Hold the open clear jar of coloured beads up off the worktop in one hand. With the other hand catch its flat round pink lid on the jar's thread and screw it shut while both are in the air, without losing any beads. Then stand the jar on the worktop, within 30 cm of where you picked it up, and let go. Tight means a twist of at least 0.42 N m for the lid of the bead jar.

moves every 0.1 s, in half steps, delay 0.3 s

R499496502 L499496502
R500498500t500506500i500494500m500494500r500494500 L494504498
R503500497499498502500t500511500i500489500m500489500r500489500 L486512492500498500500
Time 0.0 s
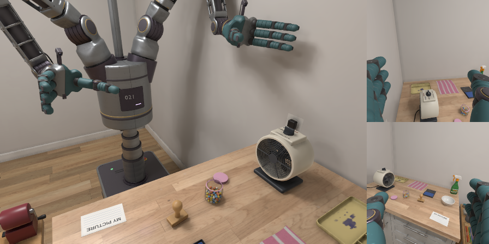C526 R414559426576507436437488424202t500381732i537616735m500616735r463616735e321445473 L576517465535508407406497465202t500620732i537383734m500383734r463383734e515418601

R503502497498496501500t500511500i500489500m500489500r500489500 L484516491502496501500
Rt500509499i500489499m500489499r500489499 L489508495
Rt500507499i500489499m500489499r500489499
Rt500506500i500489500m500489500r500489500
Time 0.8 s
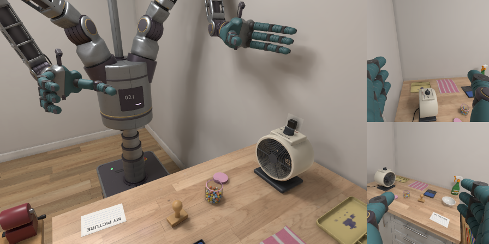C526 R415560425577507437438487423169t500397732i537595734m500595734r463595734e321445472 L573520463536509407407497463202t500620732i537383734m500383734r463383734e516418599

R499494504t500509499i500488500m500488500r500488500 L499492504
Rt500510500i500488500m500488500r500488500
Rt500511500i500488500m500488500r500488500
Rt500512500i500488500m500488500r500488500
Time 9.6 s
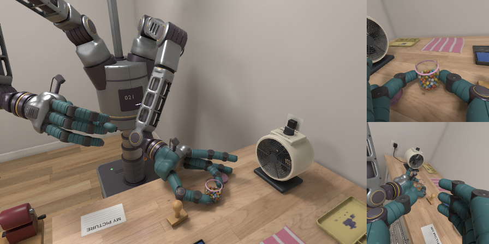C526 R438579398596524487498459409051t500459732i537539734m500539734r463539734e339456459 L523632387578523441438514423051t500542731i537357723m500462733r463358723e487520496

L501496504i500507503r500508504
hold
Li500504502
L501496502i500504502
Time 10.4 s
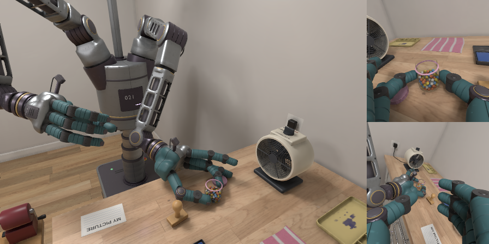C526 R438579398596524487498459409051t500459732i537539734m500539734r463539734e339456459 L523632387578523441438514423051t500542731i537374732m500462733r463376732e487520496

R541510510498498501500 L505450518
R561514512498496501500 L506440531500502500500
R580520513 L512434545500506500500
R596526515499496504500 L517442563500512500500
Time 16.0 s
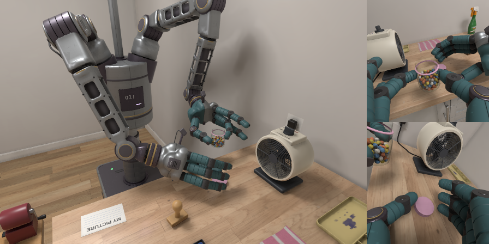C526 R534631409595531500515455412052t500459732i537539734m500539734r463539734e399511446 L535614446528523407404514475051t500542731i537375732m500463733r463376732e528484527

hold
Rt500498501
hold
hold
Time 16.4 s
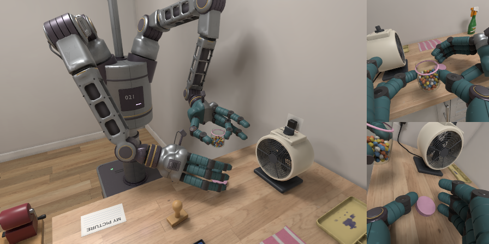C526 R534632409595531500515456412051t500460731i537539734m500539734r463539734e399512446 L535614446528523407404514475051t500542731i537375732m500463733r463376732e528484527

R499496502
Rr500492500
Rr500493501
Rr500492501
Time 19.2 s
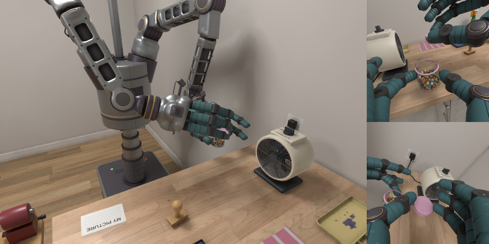C526 R534588423594532513527455415055t500456733i537539735m500539735r463525735e394472453 L535614446528523407404513475051t500542731i537375732m500463733r463376732e528484527

R496512549
R497508530
R497502516
hold
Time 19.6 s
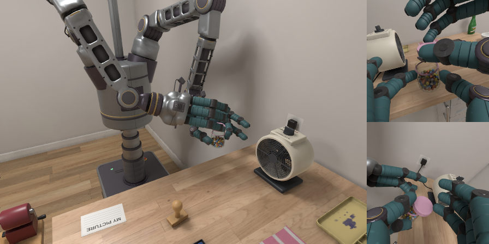C526 R534591441593531518531454417055t500456733i537539735m500539735r463525735e394471454 L535614446528523407404513475051t500542731i537375732m500463733r463376732e528484527

R499496502502498501500
hold
R498496501500498500500
hold
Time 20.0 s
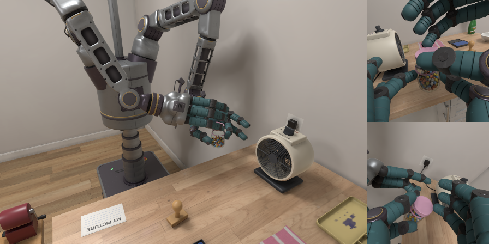C526 R534592444593531519532454417055t500456733i537539735m500539735r463525735e394471454 L535614446528523407404513475051t500542731i537375732m500463733r463376732e528484527

hold
R499498502
R501500502
R505502504
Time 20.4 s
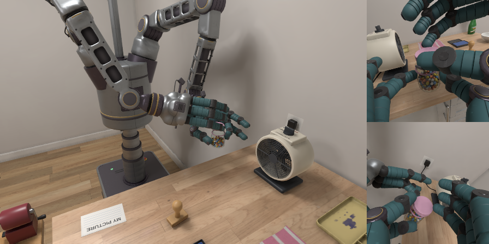C526 R534592444593531520533455417055t500456733i537539735m500539735r463525735e394471454 L535614446528523407404513475051t500542731i537375732m500463733r463376732e528484527

R505502506
R503502505
R501502502
R501504502
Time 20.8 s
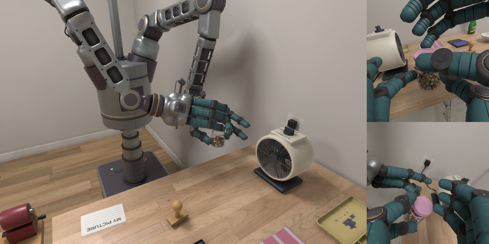C526 R535593444593531520533455417055t500456733i537539735m500539735r463525735e395472454 L535614446528523407404514475051t500542731i537375732m500463733r463376732e528484527

R499504502
R499504502
R498504501
R497504503
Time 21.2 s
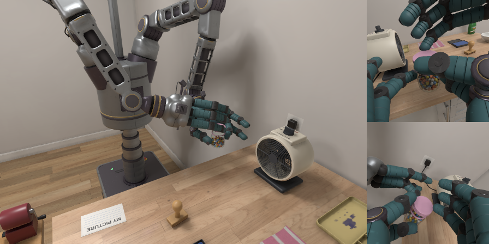C526 R535594445593531520533455417055t500456733i537539735m500539735r463525735e396473453 L535614446528523407404514475051t500542731i537375732m500463733r463376732e528484527

R498504501
R498502501
R498504501
R498504501
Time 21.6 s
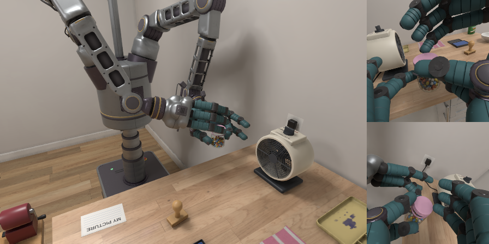C526 R535595445593531520533455417055t500456733i537539735m500539735r463525735e396475453 L535614446528523407404513475051t500542731i537375732m500463733r463376732e528484527

R498504501
R498502501
R498496501 L498496501
hold
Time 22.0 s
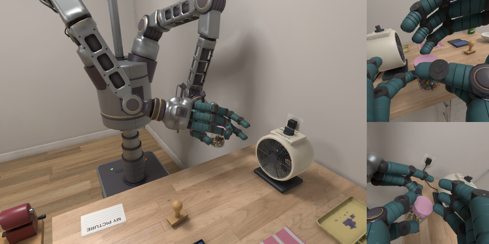C526 R535597445593531520533455417055t500456733i537539735m500539735r463526735e396476453 L535614446528523407404513475051t500542731i537375732m500462733r463376732e528484527

hold
hold
hold
hold
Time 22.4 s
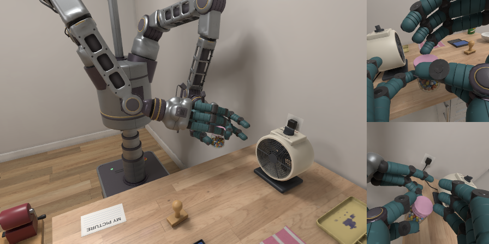C526 R535597445593531520533455417055t500456733i537539735m500539735r463526735e396476453 L535615446528523407404513475051t500542731i537375732m500463733r463376732e528484527

R498496501499500504500r500495498
R499494502498498508500t500501500r500498499
R501492502494496513500t500499500r500501500
R501494504492494521500i500501500m500501500
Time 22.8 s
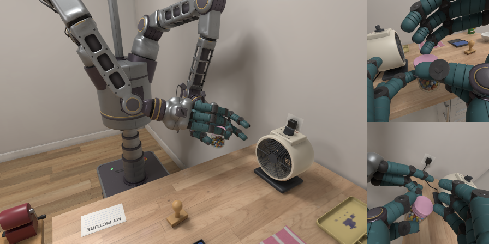C526 R535597445593531520533455417055t500456733i537539735m500539735r463526735e396476453 L535615446528523407404513475051t500542731i537375732m500463733r463376732e528484527

R503494503490494528500t500498500i500502500m500502500r500501500
R505492504487492532500t500497500i500503500m500503500r500502500
R505492504486492533500t500496500i500505500m500505500r500504500
R503494503486492535500t500491499i500508500m500508500r500513499
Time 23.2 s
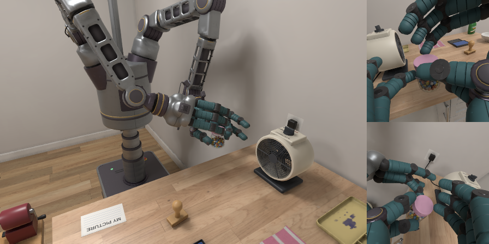C526 R536597445589541521540455420056t500455733i537539735m500539735r463527736e399470456 L535615446528523407404514475051t500542731i537375732m500463733r463376732e528484527

R503494503486492535500t500494499i500506500m500506500r500517499
R503494503486492535500t500499499i500502500m500502500r500515499
R503494505486490535500t500503500r500508500
R505494504485490537500t500503500
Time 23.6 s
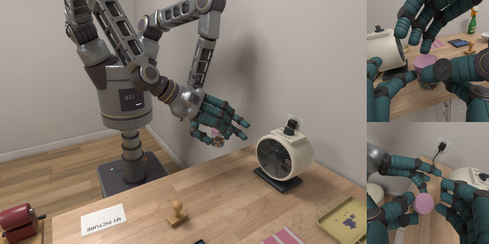C526 R536597445576562521554459426069t500449733i537546735m500546735r463536735e409458466 L535615446528523407404514475051t500542731i537375732m500463733r463376732e528484527

R503496503483492537500e605490597
R505498506483492537500
R503496505484492535500
R503498505486492535500
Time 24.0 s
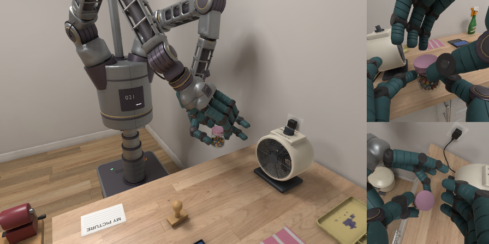C526 R536598445558580519568467434069t500450732i537547735m500547735r463547735e424450482 L535615446528523407404513475051t500542731i537375732m500463733r463376732e528484527

R501498502486492535500
R503498503486490535500
R503498503484490535500
R503500505483490537500
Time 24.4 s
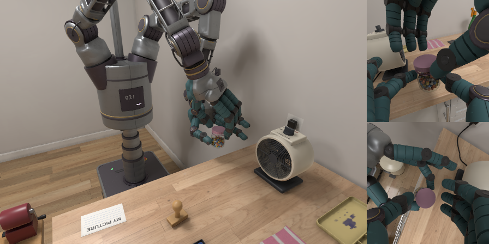C526 R536598445536592513577478441068t500450732i537547735m500547735r463547735e441450499 L535615446528523407404513475051t500542731i537375732m500463733r463376732e528484527

R502500507484490535500
R503498505484488533500
R499500504489470522500e538558521
R497500503495448509500
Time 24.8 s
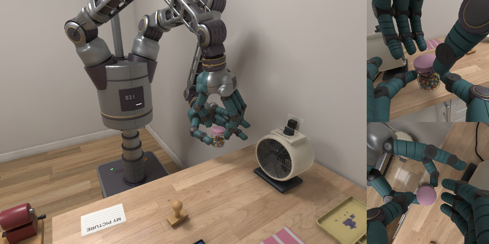C526 R537598444516599507584490447068t500450732i537547735m500547735r463547735e455459512 L535615446528523407404513475051t500542731i537375732m500463733r463376732e528484527

R491500502498420501500
R492498500499402498500
R495496503501392498500
R498496501500390500500e483504464
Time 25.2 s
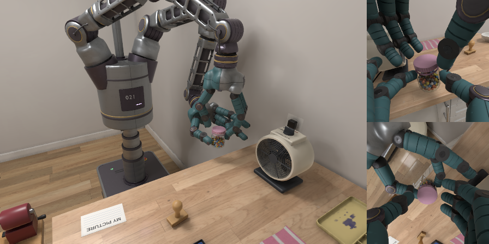C526 R537598444499600500596501472068t500450732i537547735m500547735r463547735e463468517 L535615446528523407404513475051t500542731i537375732m500463733r463376732e528484527

R498496501500390500500
R497498503500390500500e486506469
R496496501501392498500
R496496501501392498500
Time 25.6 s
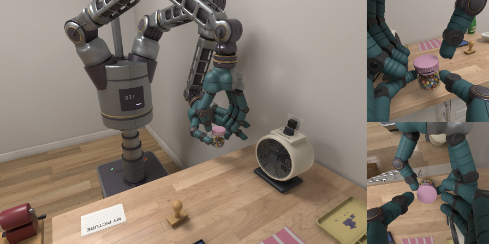C526 R537598444500600500593500537068t500450732i537547735m500547735r463547735e458464511 L535615446528523407404514475051t500542731i537375732m500463733r463376732e528484527

R494498500501392498500e483508466
R496496501501392498500 L498496501
R498494501501392498500
R498496501498396499500
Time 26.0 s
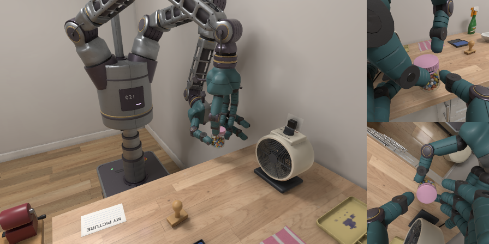C526 R537598444499600500531500595068t500450732i537547735m500547735r463547735e454463505 L535615446528523407404513475051t500542731i537375732m500463733r463376732e528484527

R496498501500418500500
R495498503501446498500
R498494501501474498500
R498494501501492498500
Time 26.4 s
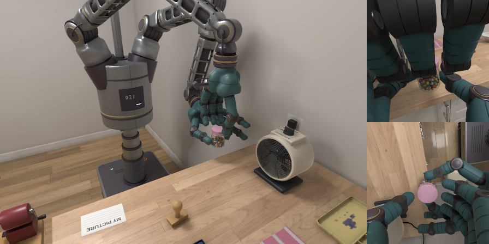C526 R537598444499600499457500590068t500450732i537547735m500547735r463547735e450463499 L535615446528523407404513475051t500542731i537375732m500463733r463376732e528484527

hold
hold
hold
R495512496t500506500i500494500m500494500r500494500
